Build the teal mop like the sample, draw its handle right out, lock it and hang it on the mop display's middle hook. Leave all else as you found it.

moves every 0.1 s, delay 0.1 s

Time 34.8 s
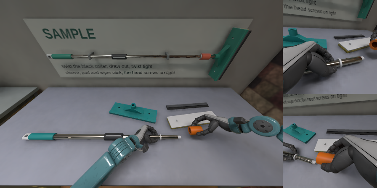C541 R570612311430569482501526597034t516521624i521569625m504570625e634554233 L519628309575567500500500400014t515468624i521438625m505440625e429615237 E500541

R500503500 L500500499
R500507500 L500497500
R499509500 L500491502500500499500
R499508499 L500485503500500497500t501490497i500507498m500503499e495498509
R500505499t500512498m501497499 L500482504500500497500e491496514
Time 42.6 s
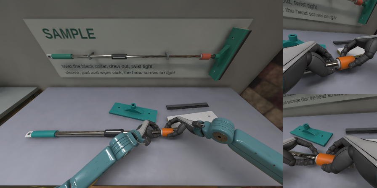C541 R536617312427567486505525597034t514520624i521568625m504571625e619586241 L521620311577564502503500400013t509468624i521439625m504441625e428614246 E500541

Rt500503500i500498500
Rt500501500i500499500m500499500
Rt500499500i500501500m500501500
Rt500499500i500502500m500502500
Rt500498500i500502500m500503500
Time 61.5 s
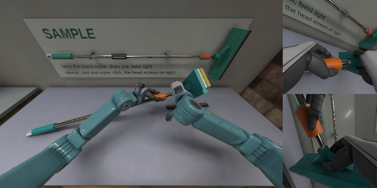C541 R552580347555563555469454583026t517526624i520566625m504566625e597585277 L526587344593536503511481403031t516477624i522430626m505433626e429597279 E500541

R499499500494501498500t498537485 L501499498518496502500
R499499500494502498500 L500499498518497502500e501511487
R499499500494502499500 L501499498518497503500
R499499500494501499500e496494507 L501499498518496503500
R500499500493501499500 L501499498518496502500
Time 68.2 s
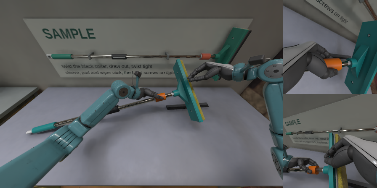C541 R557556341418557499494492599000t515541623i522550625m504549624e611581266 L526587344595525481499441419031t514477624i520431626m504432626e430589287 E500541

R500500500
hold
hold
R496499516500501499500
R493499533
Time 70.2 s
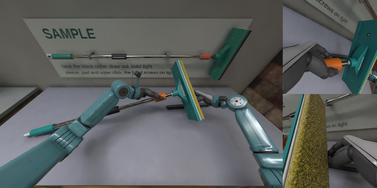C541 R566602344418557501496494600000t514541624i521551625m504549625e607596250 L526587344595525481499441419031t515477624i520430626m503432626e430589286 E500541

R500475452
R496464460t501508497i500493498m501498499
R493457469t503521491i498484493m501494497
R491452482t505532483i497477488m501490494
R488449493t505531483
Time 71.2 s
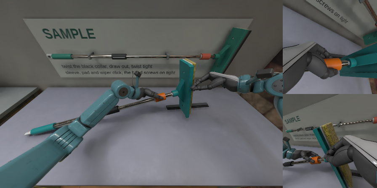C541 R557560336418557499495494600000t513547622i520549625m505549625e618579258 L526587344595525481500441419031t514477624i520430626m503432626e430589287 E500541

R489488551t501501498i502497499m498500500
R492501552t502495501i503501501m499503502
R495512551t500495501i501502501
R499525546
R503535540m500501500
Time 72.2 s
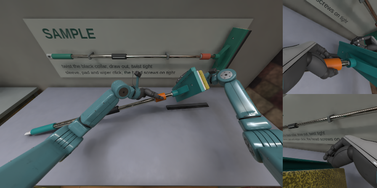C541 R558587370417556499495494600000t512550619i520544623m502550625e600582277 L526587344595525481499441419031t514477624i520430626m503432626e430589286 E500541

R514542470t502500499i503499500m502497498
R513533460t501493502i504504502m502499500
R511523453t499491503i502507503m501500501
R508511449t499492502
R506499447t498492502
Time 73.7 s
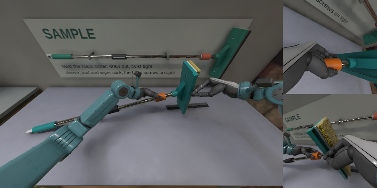C541 R557563332418557500495494600000t511543620i522546624m504550626e623576250 L526587344595525481499441419031t514477624i520430626m503432626e430589287 E500541

R488477546t500497501
R489487551i500501500
R492500552
R495509548i499500500
R498509530
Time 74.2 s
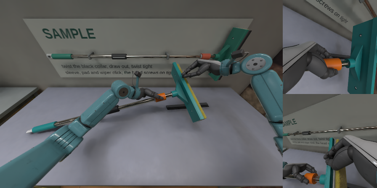C541 R553559357418557499495495600000t512540621i522547625m504550626e610573274 L526587344595525481499441419031t514477624i520430626m503432626e430589286 E500541

R499504511i500501500
Rt500501500m500499499
hold
hold
R502515515i500502501
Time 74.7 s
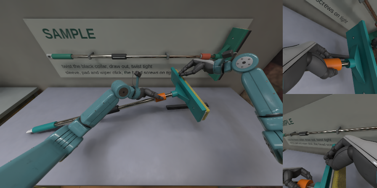C541 R552560360418557500495494600000t511540621i522546624m504550625e609573276 L526587344595525481499441419031t513477624i520430626m503432626e430589286 E500541

R503531530
R505545530 Lt505466488i501527490m501514494
R508549520
R511552506t500501500i500499500
R512552495t500506499i499495499m501497499 Lt505464487i497524491
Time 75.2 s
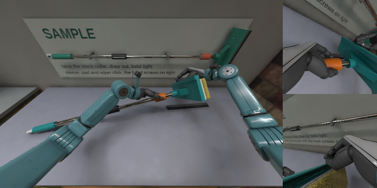C541 R555579371418557499495494600000t512541621i522548625m504550625e602576279 L526587344595525481500441419030t514477625i524431626m503433625e430589286 E500541

R513548482t500501501i499499500m501499500
R514542471
R513533460
R511523453m500498499
R509511448
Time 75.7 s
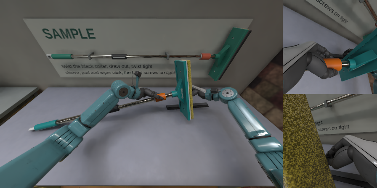C541 R562602355418557500496494600000t511542622i521549625m504551626e608589260 L526587344595525481499441419030t513477624i523431626m503433625e430589286 E500541

R507500447 Lt508464486m501512495
R504490452
R502484461t500501499i500498499
R507489482
R515498502i500499500
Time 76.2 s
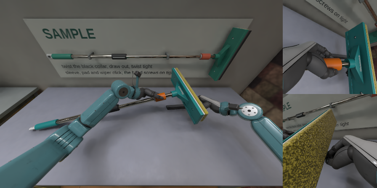C541 R566598334418557500496494600000t511541621i521548625m504551626e618587240 L526587344595525481499441419030t514476624i523430626m503432625e430589287 E500541

R526499511i500499500
R532496510
R527495506
R518496504
hold
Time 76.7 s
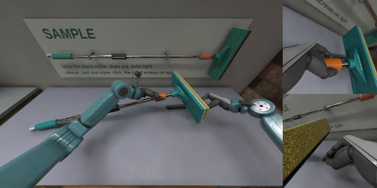C541 R578597338418557500496494600000t511541621i521548625m504551626e619585243 L526587344595525481499441419030t514476624i523430626m503432625e430589287 E500541

R502500500
Lt507465487i498526491m501513495
R500500500
hold
Rt500503500
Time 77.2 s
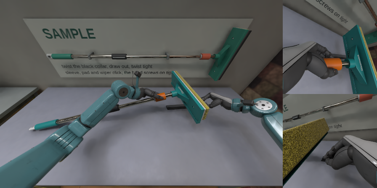C541 R579597338418557500496494600000t511541621i521548625m504551626e619585244 L526587344595525481499441419030t514477624i524430626m503432625e430589286 E500541

Rt500501500i501505501
Rt498485504i500516504m501491489
Rt497469504i499537504m502486470
Rt499458502i495550499m500491457 Lt508465487
Rt502463497i496538496m500501464
Rt503477497i495522495m501505482
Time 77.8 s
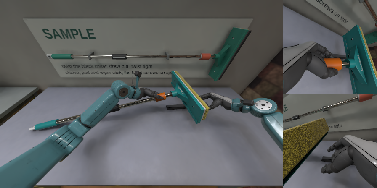C541 R579597338418557500496494600052t510501625i518597627m505539582e619585244 L526587344595525481499441419030t515477624i524430626m503432625e430589287 E500541

Rt502487497
Rt502494499m501502497
hold
Rt501498500
Rt501508501i500497501
R501501501500500499500t501514501i500491501 L496499499
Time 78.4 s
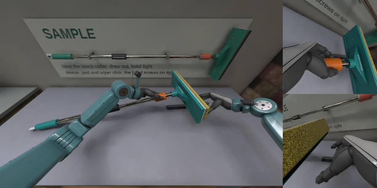C541 R579597338418557500496494600071t513488623i515604624m506543575e619585244 L526587344595525481499441419030t515477624i524430626m503432625e430589287 E500541

R503502503500500497500t501515500i500488501 L491499499t509465487i496526490
R505505506500500493500t501512494i500491499 L488499499
R506507509500500490500t501512487i500495497 L489498498
R508509511500500488500t501511484i500493489 L493498498
R509510512501500487500t500505491i500489483
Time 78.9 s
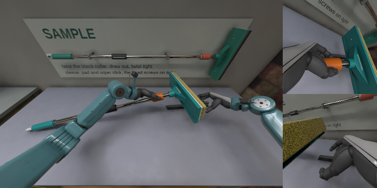C541 R581600341424565500495495600040t516511615i515589624m506543575e620583247 L522587343595525481499441419030t516477624i522430626m503432625e427589285 E500541

R509510512501500487500t499502496i500492491 L499499500
R509510512500500487500t500510497i500494503m500500498
R508510512500500487500t500501498i500499496m500501500
R507510512500500487500t500504500i501494495m500500499
R505510512500500487500t500496500i499505498m500500501
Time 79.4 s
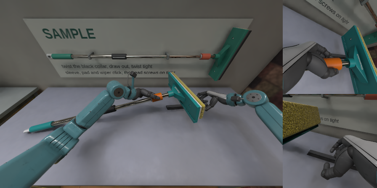C541 R586606348442581499493496600026t516519607i516576612m506544574e619580254 L521587343595525481499441419030t516477624i522430626m503432625e426589285 E500541

R504510512501500487500t501498500i500503499
R502511512501500487500i500502497
R500511512500500487500 Lt506465487i498527490
R498510512500500488500
R496510512501500488500
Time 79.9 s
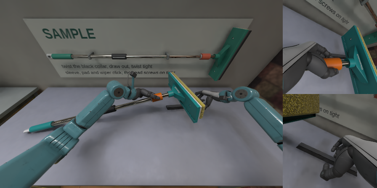C541 R589612354462592499492497600029t516517607i516578608m506543575e616579260 L521587344595525481499441419030t516477624i521430626m503432625e426589285 E500541

R495511512501500487500
R494511512500500487500
R494510512500500487500
R494510512500500487500
R495511512501500488500
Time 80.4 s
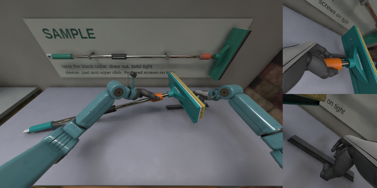C541 R587618361484599499491499600029t516517607i516578608m506543575e611580268 L521587343595525481499441419030t515477624i521430626m503432625e426589285 E500541

R495510511501500489500
R496508508500500491500
R497505505500500494500
hold
R499500500500500499500
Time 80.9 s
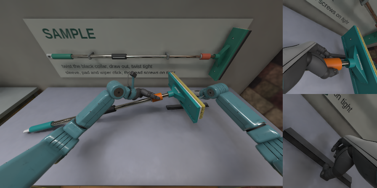C541 R585622365500600500491500600029t516517607i516578608m506543575e607581272 L521587343595525481499441419030t515477624i521430626m503432625e426589285 E500541

hold
hold
L500498500500499501500
hold
hold
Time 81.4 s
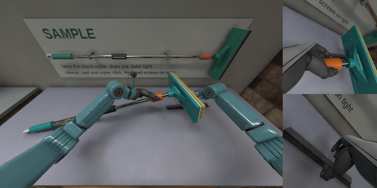C541 R585622365500600499491501600029t516517607i516578608m506543575e607581272 L521587344595525481500441419030t515477624i521430626m503432625e426589285 E500541

R500500500
R501503500
R501507500501500500500
R500513500
R500517501 Lt506465487
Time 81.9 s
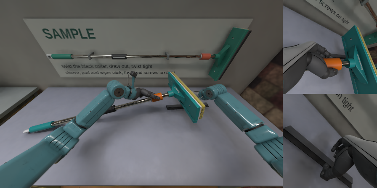C541 R585624366500600500491500600029t516517607i516578608m506543575e606581272 L521587344595525481500441419030t515477624i521430626m503432625e427589285 E500541

R500518500
R501516500
R500513500
R500511500
R500508500
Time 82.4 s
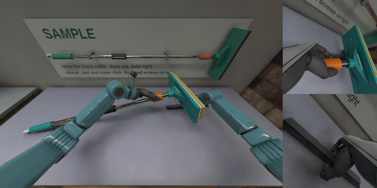C541 R586633366500600500491500600029t516517607i516578608m506543575e604584271 L521587344595525482500441419030t514477624i521430626m503432625e427589285 E500541

R500505499
R500503499t499500500
Rt499499500
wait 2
Rt501505499i501495500
hold
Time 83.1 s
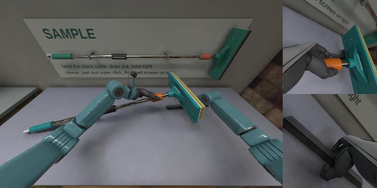C541 R585634366500600501491500600029t515516607i516578607m506543575e604584271 L521587344595525482500441419030t514477624i521430626m503432625e427589286 E500541

Rt501505500i500495500
Ri500495500
Rt500502501i500496501
Rt500498500i500500501
Rt500500499i500499499m500500498
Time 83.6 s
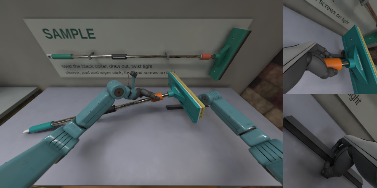C541 R585634366500600501491499600022t516521607i517572608m506543575e604585271 L521587344595525482500441419030t514477624i521430626m503432625e427589285 E500541

Rt500501499i500498499m500500497
Rt500503499i500497499m500500497
Rt500503500m500500497
Ri500497500m500500497
Rm500500497
Rt500503500i500496500m500500497
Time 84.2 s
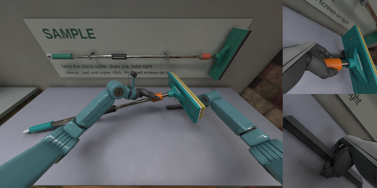C541 R585634366500600501491499600021t516522606i517571607m506544569e604585271 L521587344595525482500441419030t514477624i521430626m503432625e427589286 E500541

hold
R501501499m500500497
R501499499
R501496499
R500492499500499500500
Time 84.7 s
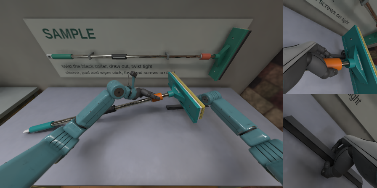C541 R585634366500600500491500600021t516522607i517571607m506544566e604584271 L521587344595525482500441419030t514477624i521430626m503432625e427589285 E500541

R500490497500497500500
R501490495500494500500
R502493491500489500500
R503495487500485500500
R504496484500483500500
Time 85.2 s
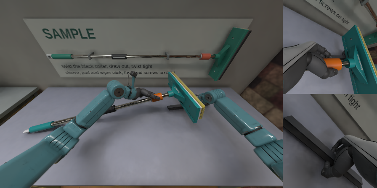C541 R586630363500600500479500598021t516522607i517571608m506544565e608582268 L521587344595525482500441419030t514477624i521430626m503432625e427589285 E500541

R504496483500482500500 L499499499
R504497483500481501500 L499501498
R504497482500480501500 L500503497
R504497482500480500500 L500505495500501501500
R503497483500481500500 L499508493501502502500
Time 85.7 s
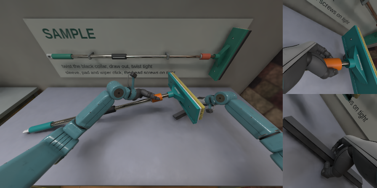C541 R588629354500600501448499585021t516522607i517571608m506544565e614580263 L521588343595525481500441419030t514477624i521430626m503432625e426590285 E500541

R501498483499481500500 L499513490501502503500
R500499483499480500500 L499517487501502504500
R498500482499480500500 L499520484501502505500
R495501482500481500500 L499522483501502505500
R493502482500481500500 L499524482501502505500
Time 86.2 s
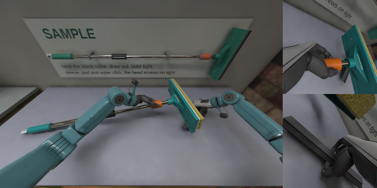C541 R588628345500600500421500562021t516522607i517571608m506544565e616578262 L521597336592532479501443418030t515477624i521430626m503432625e424594280 E500541

R491503482500481500500e502498500 L499525482501503505500
R490503482499481500500 L499524483501503505500
R489503483499480500500 L499522485501502504500
R488504483500480500500 L499519488501502503500e495504493
R488504482500481500500 L499517491500501503500e496503495
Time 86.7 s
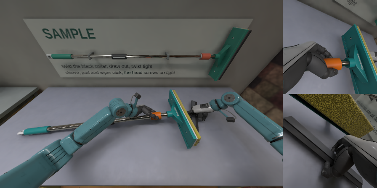C541 R583630336500600500405500531021t516522607i517571608m506544565e616578262 L520610328588540475502445417030t515477624i521430626m503432625e421598275 E500541

R488504481499481500500 L500514495500501502500e498503496
R489504483499481500500 L500513497e499503496
R491505487500485500500 L499511499
R493506490500489500500 L499510499
R496507494 L500506500
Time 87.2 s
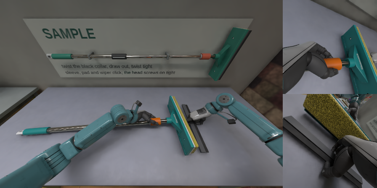C541 R577632328500600500400500500021t516522607i517571608m506544565e615580262 L520618325587542474502445417030t515477624i521430626m503432625e421599273 E500541

R499506498 L500503500
L500501500
R501501500500500500500
Lt504465487
hold
hold
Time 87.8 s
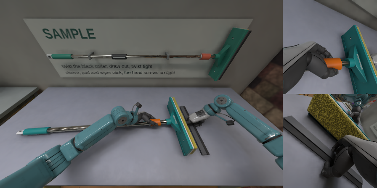C541 R577634327500600500400500497021t516522607i517571607m506544565e614580263 L520619326587541474502445416030t515477624i521430625m503433625e421600273 E500541

Rt500502500i500498500 L500502500t502481495i500514496m501506498
R500501500t501500500i500499500 Lt501500500i500501500m500501500
Rt500499500i500501500 Lt500501500i500499500m500499500
Rt500498500i500502500 L500501500t500501500i499498500m500498500
Rt499497500i499503500 Lt500501500i499498500m500497500
Rt498497500i499503500 Lt500501500i500497500m500497500
Rt499495500i499506500m500500503 Lt500507499i500492500m500492500
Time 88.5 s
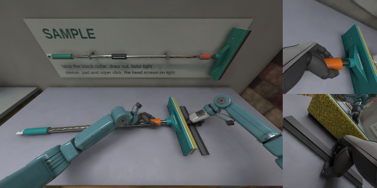C541 R577634327500600500400500497023t516520607i517572607m506544565e614580263 L520620326587541474502445417036t516480625i521428626m503431625e421600273 E500541

Ri499506500m500500506 Lt499511499i500490500m500489500
Rt500496501i499506501m500500506 Lt499507500i500494500m501491500
Rt501497500i500502500m500500505 Lt500502500
Ri500499500m500500503
Ri500499500m500500503
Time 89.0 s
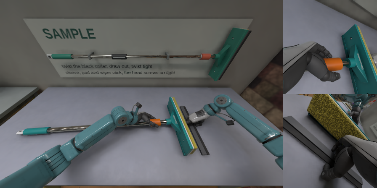C541 R577634327500600500400500497031t515516607i516579607m506543572e614580263 L520620326587542474502445417055t515489624i521419626m504419625e421600273 E500541

Rt500502500i500497500m500500501
Rt501504500i501496500m500500497
hold
Rm500500497
Rm500500497 Lt500499500
